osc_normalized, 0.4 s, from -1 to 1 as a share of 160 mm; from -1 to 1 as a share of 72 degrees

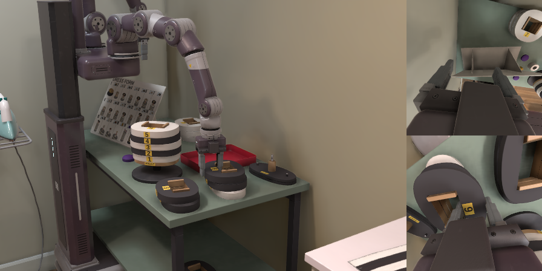R 177 -634 788, 0 0 -100, -96 27 0, 50. L 301 231 1080, -1 1 -100, 0 -100 -1, 94. Base. Camera -611 -1939 1366, 48 83 -28, 86 -51 -1

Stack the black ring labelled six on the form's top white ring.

[-0.053, 0.067, 0.396, 0.000, 0.001, 0.046, 0.15, 0.000, 0.000, 0.000, 0.000, 0.000, 0.000, -1.00, 0.000, 0.000, 0.000]
